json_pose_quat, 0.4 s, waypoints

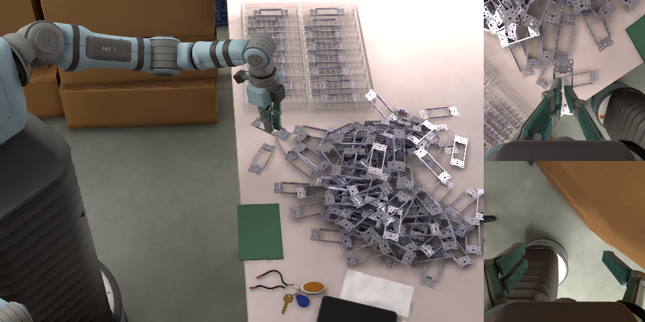R 454 -212 -9, 0 0 -100, 0 -100 0, 120. L 393 572 94, 10 7 -99, 11 -99 -6, 9. Camera 1237 -452 1420, -45 50 -74, 74 67 -1
{"right": {"position": [0.454, -0.212, -0.009], "rotation": [0.000, -1.000, 0.000, 0.000], "gripper": 0.120}, "left": {"position": [0.393, 0.572, 0.094], "rotation": [0.031, -0.997, -0.051, -0.051], "gripper": 0.009}}

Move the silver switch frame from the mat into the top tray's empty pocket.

{"left": {"position": [0.333, 0.646, 0.098], "rotation": [0.042, -0.969, -0.240, -0.039]}}
